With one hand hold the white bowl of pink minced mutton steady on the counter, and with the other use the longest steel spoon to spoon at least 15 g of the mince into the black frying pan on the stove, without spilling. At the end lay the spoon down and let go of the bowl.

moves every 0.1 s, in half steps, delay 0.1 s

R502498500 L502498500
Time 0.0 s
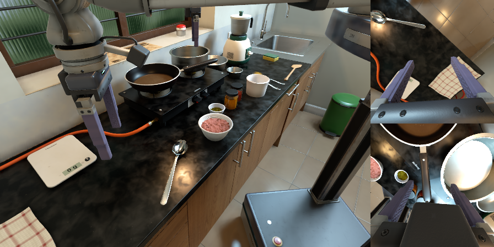C537 R506565489500600500493500600080e529502478 L458565328500600500507500400080e484502330

R500498494 L502498501502498500500
R500498484498500500495 L503498505504496499496
R498498461496498499500 L507498511506492499500
R499498438494496500489 L510498516510486498496
R501496413491494498500 L515496525516478496500
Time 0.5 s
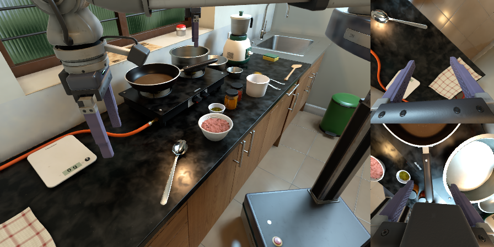C537 R506565485500600498492502600080e529502474 L459565330501600503511503401073e484502330

R504496396489494499487 L518494530521474493496
R507496383489492497500 L521492536522472490500
R512496377489492497493 L520488538524470490495
R516494376487492497500 L520486538524470490500
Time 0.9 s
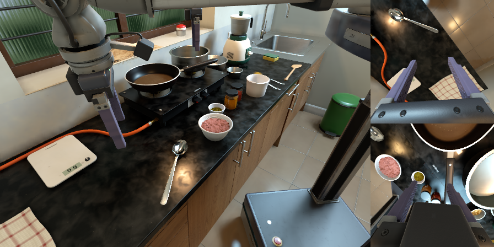C537 R507565464502600492488508599059e529502460 L462564336504599516528514405064e485502328

R522494377486492495494 L520484538524470488496
R527492380486490495500 L520482538523472486500
R532492381486490493494 L520480538523472484495
R538492383486490493500 L520476536523472484500
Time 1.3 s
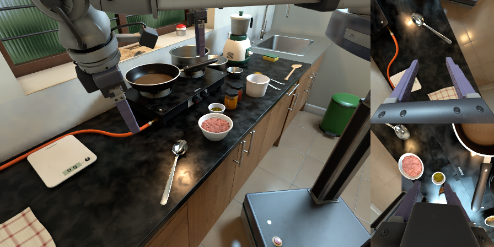C537 R511564440506599484482517597046e533502444 L466562344507594533548525416055e487502326

R543490384488490493493 L521474536525472483496
R549490386488490493500 L520470536524472481500
R554490389487490491493 L520470536524474480495
R559488392487490491500 L519468534524476480500
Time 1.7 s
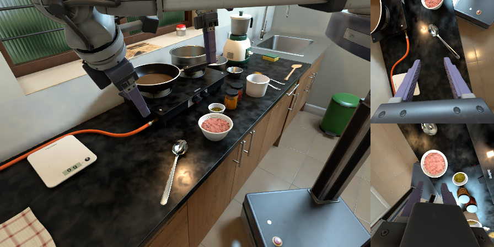C537 R520563418512596477477526594033e538502429 L470557351510587549566531432046e488502323

R563488397489490488494 L521464532524476480495
R569486400489490488500 L521460532523476478500
R574486403491488488500 L520458530523476476500
R579486406491488488500 L520456528522478474500
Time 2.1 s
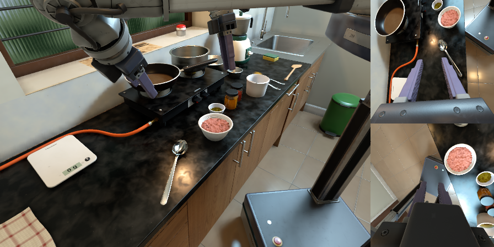C537 R532561398521593471473534590024e545502416 L473550357513576563581529448040e490502321

R584484408491488488500 L520454528524480473500
R590482415490486486500 L519452526524482473500
R593482421492486485500 L520450524524482471500
R597482426492486485500 L522446521524484471500
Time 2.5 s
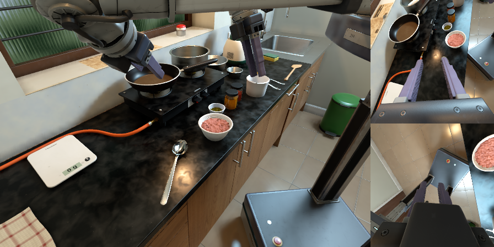C537 R549559380532589469468541585024e555502404 L477542363516563576591520464040e492502318

R602480431492486485500 L521444519523484469500
R597480442494486485500 L519448516522488472500
R584482456497488486500 L518454512518490475500
R562486470498492490500 L513464509514494482500
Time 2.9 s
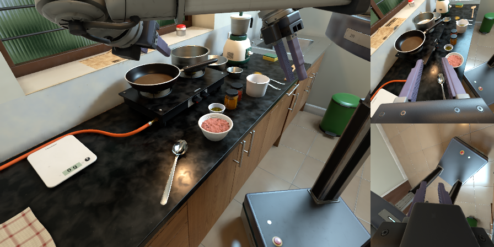C537 R568556367543585469465547581024e565502395 L481532366519547586597506475040e494502316

R543490481496494493500 L510474506509496487500
R524492490 L505484503
hold
L500496502500500500500
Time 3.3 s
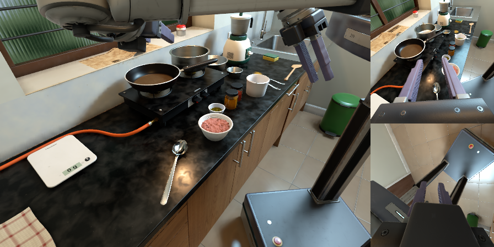C537 R576554364548583470464550579024e569502393 L482528367520541589598500478040e494502316

hold
hold
hold
hold
L502498501500500500500
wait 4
R500502500 L500502500
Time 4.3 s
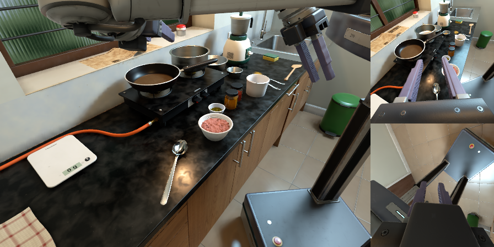C537 R576554364548582470464550579024e569502393 L482528367520541589598500478040e494502316

R500510500e498512499 L500508500e500512500
R502518500e500520498 L500516502e500520500
R502526500e500526498 L500524502e502526500
R502532500e500534498 L500530502e502534500
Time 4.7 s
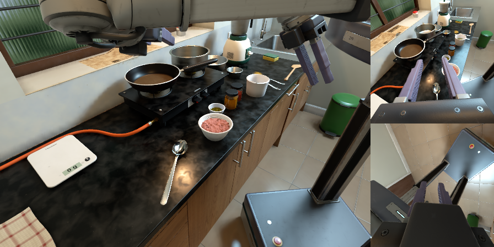C537 R576557364548582470464550579024e569506393 L482531367520541589598500478040e494506316

R500538500e498540499 L500538500e502540500
R500546502e500544498 L500546500e502544500
R500552502e501548498 L502552500e502548501
R500558502e503550497 L502558501e502550501
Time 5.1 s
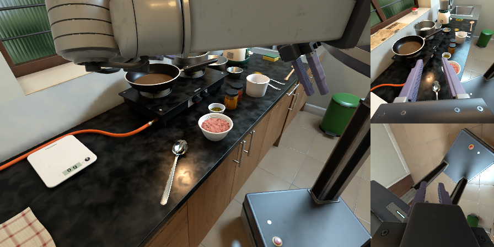C537 R576566364548583470464550579024e569514393 L482540367520541589598500478040e494514316

R500558500e503550495 L502558501e503550503
R500558500500500498500e503548497 L500554502e500548502
R500556500e501548498 L500552500e500548500
R500556500e501550498 L500554500e500550500
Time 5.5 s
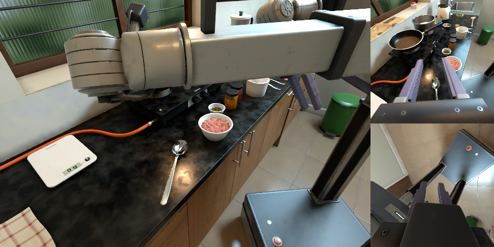C537 R575576364547583471463549579024e569524393 L482551367520542589598500478040e495524316

R502554501e502548500 L500552500e500548500
R502554501e502550500 L500552500e500550500
R500558502e502548500 L500554500e502548501
R500558500e501548498 L500554500e502548501
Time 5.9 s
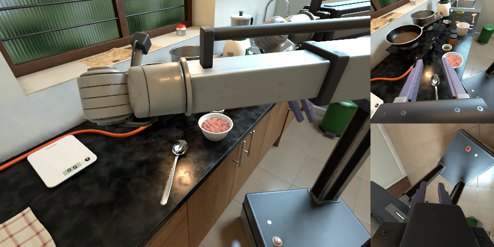C537 R576586364547583471463549579024e569534393 L482561367520542588598500478040e494534316

R500554500e500548498 L500550502e502548500
R500554500e500550500 L502550501e502550500
R500554502e500550500 L502552501e502550500
R502556501e502550500 L500554500e502550500
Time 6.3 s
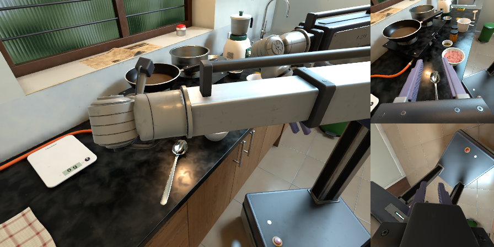C537 R575596364547583470463549579024e569544393 L482571367520542589598500478040e495544316

R502558500e501550498 L500554500e500550500
R500558500e501548498 L500554500e500548500
R500554500e498550499 L502552501e502550500
R500554500e498550500 L500552502e502550500
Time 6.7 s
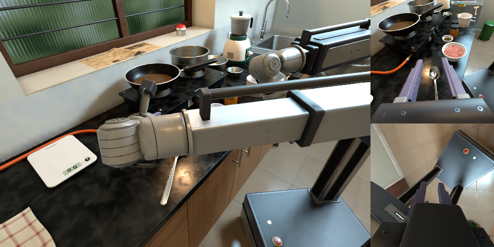C537 R576606364547583471463549579024e569554393 L482581367520542588598500478040e495554316

R500554500e500548500 L500552502e500548500
R500556502e500550500 L500552500e500550500
R500556502e502548500 L500552500e502548500
R500558502e502550500 L500554500e502550500
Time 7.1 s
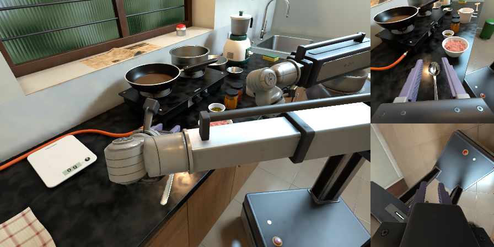C537 R576616364547583471463549579024e569564393 L482591367520542588598500478040e494564316

R500556500e501550498 L500554500e502550500
R502554500e500550498 L502552500e502550500
R502554500e500548498 L502552500e502548500
R500556500e500550500 L500552500e502550500
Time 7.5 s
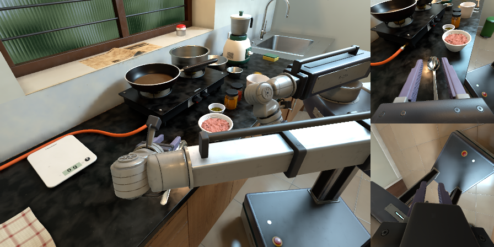C537 R576626364547583470463549579024e569574393 L482601367520542588598500478040e495574316

R500558500e501548498 L500554502e500548502
R500554500e500548500 L500552502e500548502
R500556502e500548500 L500552502e502548501
R500556502e500550500 L500552500e502550500
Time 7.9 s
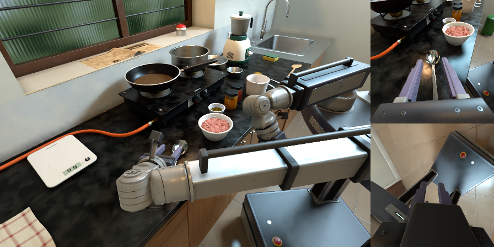C537 R576636364547583470463549579024e569584393 L482611367520542588598500478040e494584316

R500556502e500550500 L500552500e502550500
R500552500e498548500 L502548500e502548500
R500546500e496550501 L502544500e501550498
R500538500e494544501 L500536500e501544498
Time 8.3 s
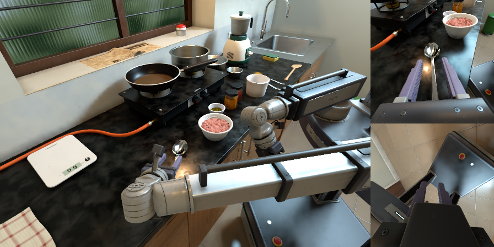C537 R576646364547583470463549579024e569594393 L482620367520541589598500478040e495594316

R500528500e496532501 L500526500e500532498
R500518500e500520500 L500516502e500520500
Re500510500 L502508501e502510500
hold
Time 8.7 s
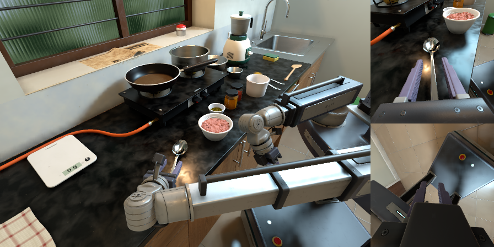C537 R575651364548582470464550579024e568599393 L482625367520541589598500478040e494599316

L500498500
hold
R502500501
hold
hold
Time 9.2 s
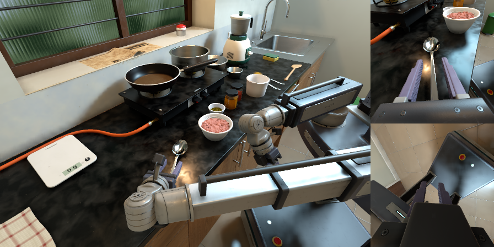C537 R576651364548582470464550579024e569599393 L482625367520541589598500478040e494599316

R500508500e498510499 L500506500e502510500
R500522500e498524499 L500522500e502524500
R500538500e498540499 L500538500e502540500
R500544500e498546500 L500544502e502546500
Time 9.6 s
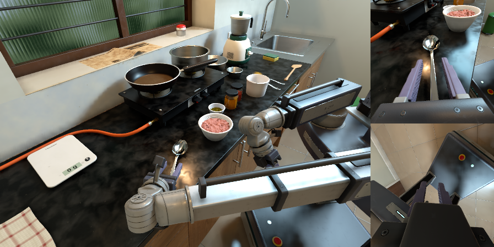C537 R576654364548582470464550579024e568603393 L482628367520541589598500478040e494603316

R500540500e498542500 L502540501e502542500
R500524500e498526500 L502524501e502526500
L500506500
L500498500
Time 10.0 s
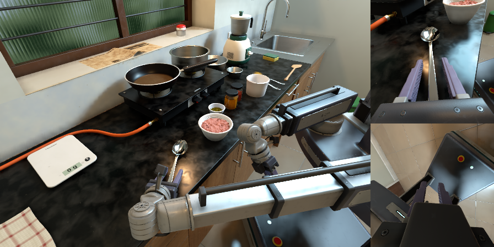C537 R576660364548582470464550579024e568609393 L482634367520540589598500478040e494609316

hold
hold
L498498500500500500492
L496498501500498500460
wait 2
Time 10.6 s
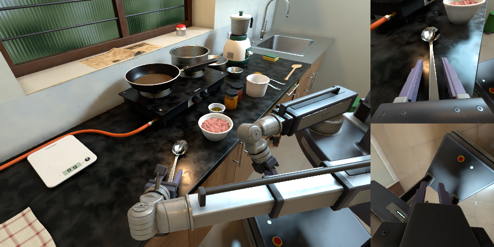C537 R576660364548582470464550579024e568608393 L482634367520541589598500479040e494608316

hold
hold
hold
hold
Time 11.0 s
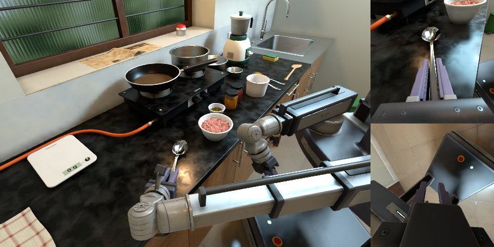C537 R576660364548582470464550579024e568608393 L482634367519541589598500479013e494608316

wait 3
R500496502 L500496502
R500488502e500490500 L500488502e500490500
R500474500e500476500 L502474500e500476500
R500460500e500462498 L502460500e500462500
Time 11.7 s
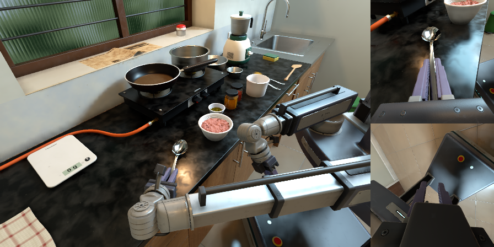C537 R576659364548582470464550579024e568606393 L482633367519541589598500479012e494606316

R500450500e498454500 L502448500e500454498
R502440500e494450501 L500438502e498450499
R502436500e494450501 L500436500e497450497
R500438500e494450501 L500438500e497450497
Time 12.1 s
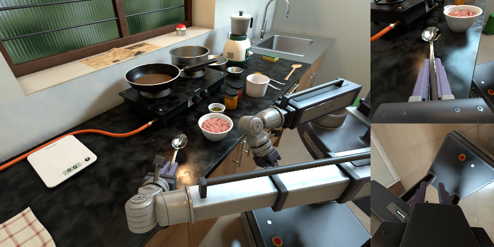C537 R576649364549582469464551578024e568597393 L482623367519540590598500479012e494597316

R500438502e496450501 L500438500e498450499
R500440502e498450500 L500442502e498450500
R500442500e500450500 L500444500e498450500
R500442500e498452499 L500444500e500452500
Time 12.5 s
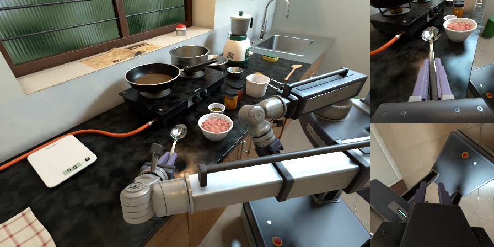C537 R576639364549581469465552578024e568587394 L482613367519539590598500479012e494587315

R500440500e498452500 L500440500e500452498
R502442501e500450500 L502442501e500450500
R502440500e498450500 L502442501e500450500
R502442500e500450500 L502444501e500450500
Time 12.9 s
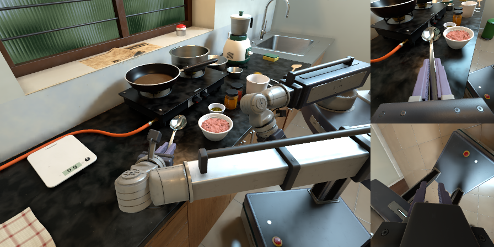C537 R576629364549581469465551578024e568577394 L482603367519539590598500479012e494577315

R500442500e498450499 L500444500e498450499
R500444502e500450500 L500446500e498450500
R500450500e501452498 L500452500e498452500
R500460500e503458497 L500462502e499458502
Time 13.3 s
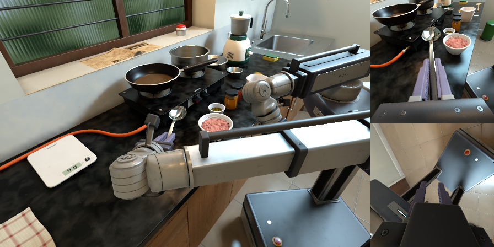C537 R576619364549581469465551578024e568567393 L482593367519540590598500479012e494567316

R500476500e503474497 L500476502e499474502
hold
hold
hold
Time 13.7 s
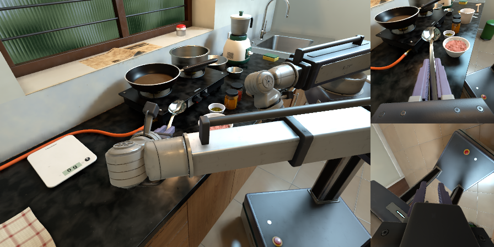C537 R575615364548582470464550579024e568564393 L482590367519541589598500479012e494564316

L502496500
hold
hold
R497498505500502500500 L502498501500500502500
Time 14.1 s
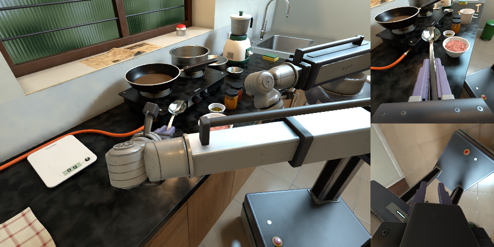C537 R575615364548582470464550579024e568564393 L482589367519541589598500479012e495564316

R492498510500504500500 L505498503501500506500
R480498519500508500500 L512500507502498514500
R468498527499514502500 L519502510501496520500
R453498535495522505500 L528506513501494529500
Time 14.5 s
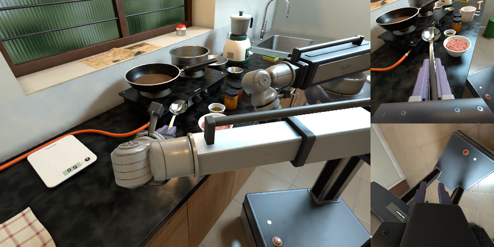C537 R572615367546582467468550580024e566564397 L484590368515542590598508480012e499564317

R444498539493526506500 L533506514501494535500
R436496539490530509500 L535506518500494539500
R429494537488532509500 L535506518497494538500
R427490537486534512500 L535506518495494538500
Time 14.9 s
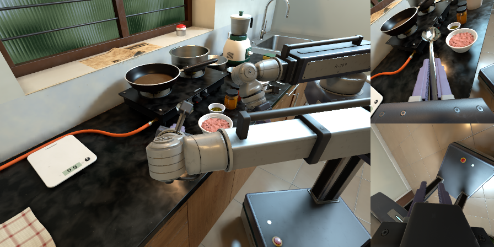C537 R559615374534581453481555582024e563564409 L490592371500544590593532484012e515564320

R426486535485534512500 L535506518495496538500
R429484537483534513500 L535506518493498539500
R428482541483534513500 L535506516493498537500
R430480549483534513500 L533506516491498537500
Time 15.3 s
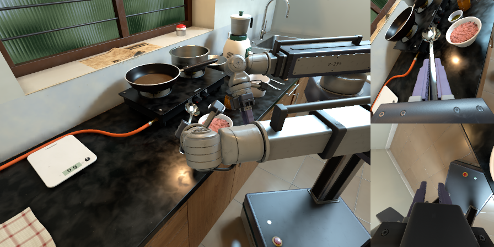C537 R545612382516577438495563578024e560564421 L497593375487547587583554484012e530564324

R432480557485534512500 L535506518489498538500
R439486569490532511500 L536506520487500536500
R447494582498532509500 L536506520487502536500
R459506597505530505500 L534506520485502537500
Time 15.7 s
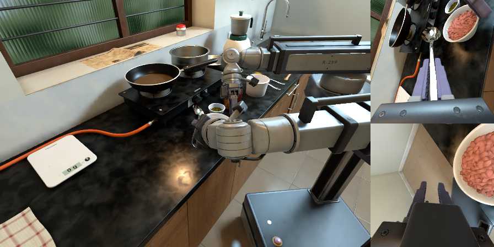C537 R533609395496573432507568573024e560564435 L504595379474550583567571478012e545564330

R471514606511528501500 L535506522484502535500
R485520613515524500500 L535506522484504533500
R495520611516522498500 L532506521483506531500
R500518597514520497500 L530506519485506529500
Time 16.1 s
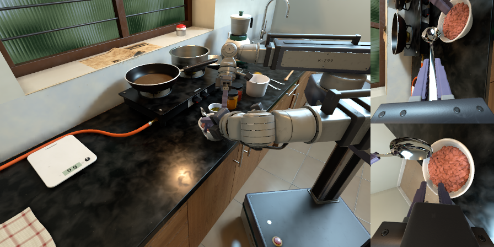C537 R529613416484578439520563575024e563564447 L510596383465552578548581467012e557564336

R501512576510516498500 L524504514485504522500
R501508551506512499500 L518502512490504517500
R500502533504508499500 L510500508492502510500
R500502515 L505500503497502505500
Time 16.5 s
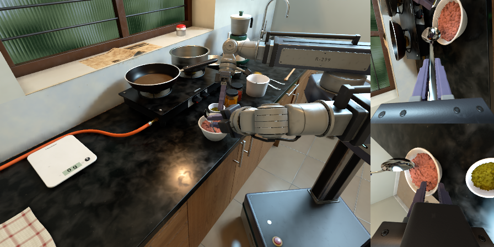C537 R529614428480581444527559576024e565564454 L514598386460554574537584460012e564564340

hold
hold
L500498500
hold
hold
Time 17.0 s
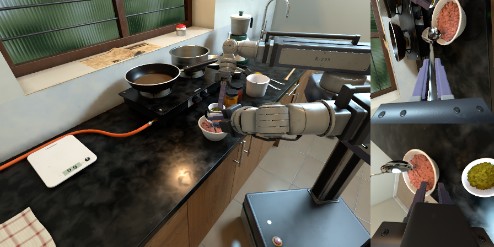C537 R529615429480581445528559576024e565564454 L514598386460554574536584459012e564564340

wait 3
R500500498502500500500
R500502498504500499500
R500508498508500498500
R500512500511500495500
R499518496517500494500
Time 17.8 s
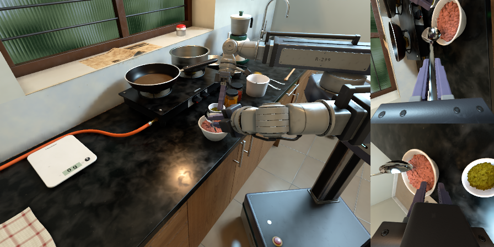C537 R528616428481583448528556578024e564564452 L514598386460554574536584459012e564564340

R498520492519500493500
R498522490521500493500
R498520492521500493500
R499516494519500493500
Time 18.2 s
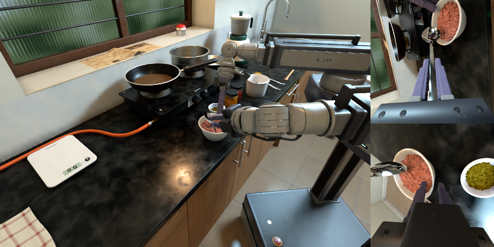C537 R528620427485590458531544584024e562564445 L514598386460554574536584459012e564564340

R499512496515500494500
R500506498511500495500
R500504498
R500500498504500499500
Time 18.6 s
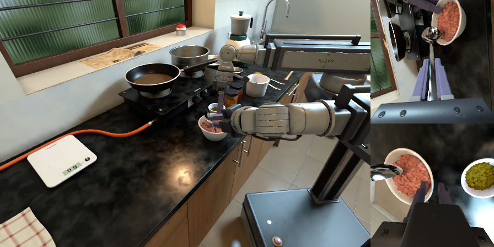C537 R528623426488594467532535588024e560564442 L514598386460554574536584459012e564564340

hold
R500498500
R500498500500500500475
hold
hold
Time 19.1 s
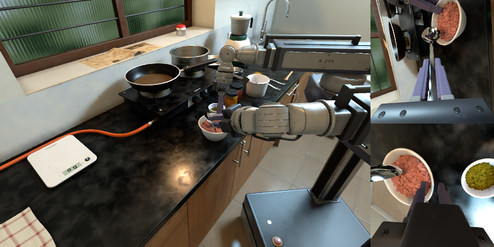C537 R528623426488594468532534588024e560564441 L514598386460554574536584459012e564564340

hold
hold
hold
hold
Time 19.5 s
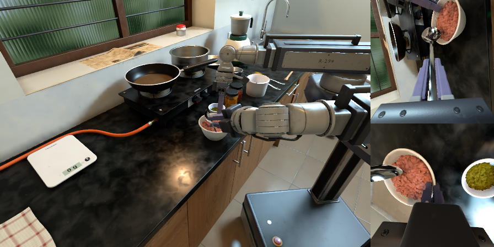C537 R528623426488594468532534588003e560564441 L514598386460554574536584459012e564564340

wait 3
L500500502497500503500
L501504504493502504500
L502514510487504505500
L502522514481504507500
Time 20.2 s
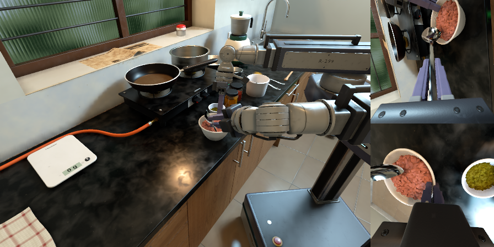C537 R528623426488594468532534588003e560564441 L514598386459555573535583456012e565564341

L503528518475504508500
L505530519476502504500
L508530515482494492500
L509530510489484480500
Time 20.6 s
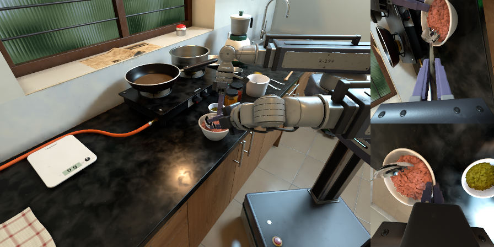C537 R528623426488594468532534588003e560564441 L515604390458564565531577444012e566564348

L510528506497478472500
L509524502500476467500
L508520498504476466500
L508518498504476468500
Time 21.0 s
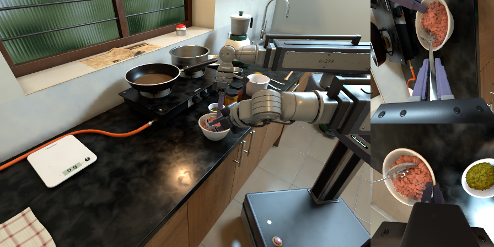C537 R528623426488594468532534588003e560564441 L517608391462571559552569450012e565564351

L510516498506478467500
L510514498506478467500
L510514498506478466500
L510512498506478466500
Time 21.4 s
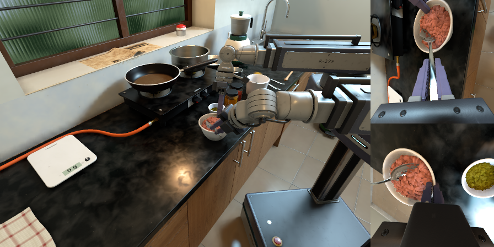C537 R528623426488594468532534588003e560564441 L518611390469575558573558463012e562564351

L510512498506478466500
L512510497504480466500
L512508499504480466500
L510506499504480466500
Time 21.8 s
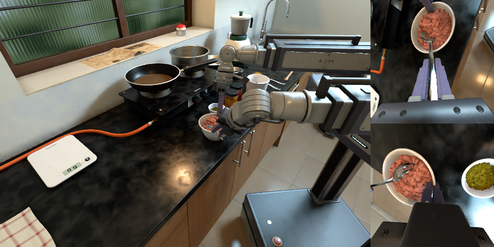C537 R528623426488594468532534588003e560564441 L520613390478579557589541478012e559564351

L510506499503480464500
L512504497503480464500
L512502497503480464500
L512500497503482464500
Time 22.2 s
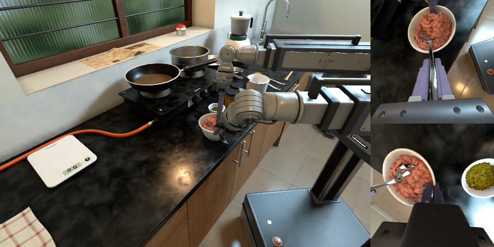C537 R528623426488594468532534588003e560564441 L522614390488581558598520493012e554564350

L512500499503482464500
L512498497501482465500
L509492494504484468500
L506486490508488475500
